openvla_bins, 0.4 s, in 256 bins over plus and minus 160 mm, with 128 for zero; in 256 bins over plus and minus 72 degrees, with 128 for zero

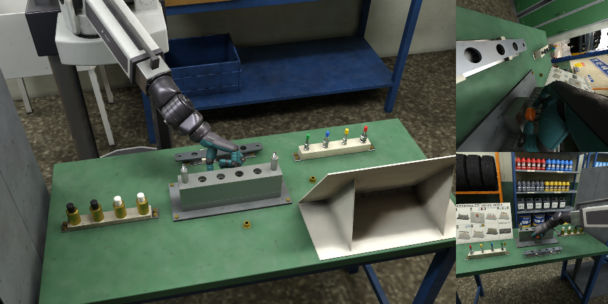R -2 67 1351, 13 98 14, 97 -15 19, 15, tips 17 24 104, 17 72 105, 7 36 84, -8 30 75, -18 31 67. Base. Camera 1014, -1 -74 -68

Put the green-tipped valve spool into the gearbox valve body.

145 101 116 130 128 128 41 128 128 128 128 128 128 127 129 129 128 128 128 128 128 128 128 128 128
